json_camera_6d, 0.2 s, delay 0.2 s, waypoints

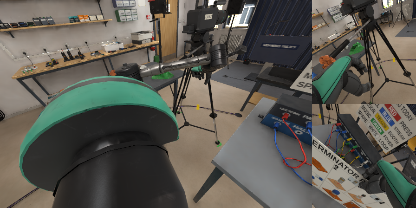R 651 165 48, -5 88 47, 52 -39 76, 0, tips 15 38 125, 22 52 126, 3 51 123, -13 50 123, -28 50 109. L 258 -131 564, 31 56 77, 22 74 -63, 30, tips 15 -24 125, 24 -69 125, 6 -70 125, -10 -40 66, -21 -39 60. Base. Head 69 37. Camera 479, -9 -77 -63
{"right": {"position": [0.651, 0.165, 0.048], "rotation": [-0.855, -0.280, 0.437, 0.517, -0.386, 0.764], "gripper": 0.000, "thumb": [0.015, 0.038, 0.125], "index": [0.022, 0.052, 0.126], "middle": [0.003, 0.051, 0.123], "ring": [-0.013, 0.050, 0.123], "little": [-0.028, 0.050, 0.109]}, "left": {"position": [0.258, -0.131, 0.564], "rotation": [0.926, -0.362, -0.106, 0.218, 0.744, -0.632], "gripper": 0.030, "thumb": [0.015, -0.024, 0.125], "index": [0.024, -0.069, 0.125], "middle": [0.006, -0.070, 0.125], "ring": [-0.010, -0.040, 0.066], "little": [-0.021, -0.039, 0.060]}, "base": [0.000, 0.000, 0.000], "head": [1.204, 0.652]}

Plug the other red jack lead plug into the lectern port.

{"right": {"position": [0.651, 0.166, 0.048], "rotation": [-0.854, -0.281, 0.439, 0.519, -0.399, 0.756], "gripper": 0.003, "thumb": [0.014, 0.034, 0.125], "index": [0.020, 0.056, 0.126], "middle": [0.002, 0.055, 0.123], "ring": [-0.013, 0.053, 0.123], "little": [-0.028, 0.054, 0.109]}, "left": {"position": [0.259, -0.131, 0.564], "rotation": [0.925, -0.364, -0.106, 0.218, 0.740, -0.636], "gripper": 0.030, "thumb": [0.015, -0.024, 0.125], "index": [0.024, -0.070, 0.125], "middle": [0.006, -0.071, 0.125], "ring": [-0.010, -0.040, 0.065], "little": [-0.021, -0.039, 0.059]}, "base": [0.000, 0.000, 0.000], "head": [1.203, 0.651]}
